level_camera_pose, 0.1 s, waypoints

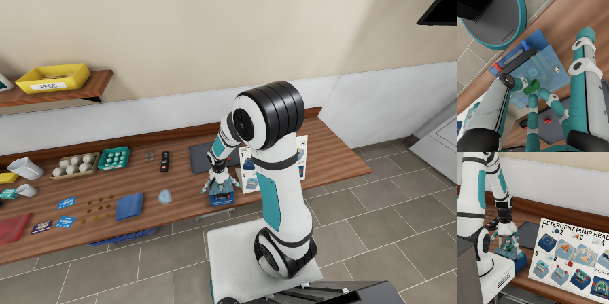R -45 758 412, 1 100 0, -18 0 98, 21, tips 0 -18 146, 101 -33 139, 11 15 146, -11 15 146, -103 -33 138. Base. Camera 881, 0 76 65, 100 0 0
R489690353501600500482500598021t500500500i500500500m500500500r500500500l500500500 B500500500

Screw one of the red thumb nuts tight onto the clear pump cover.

R489685353500600500483500599020i512496490l490497492
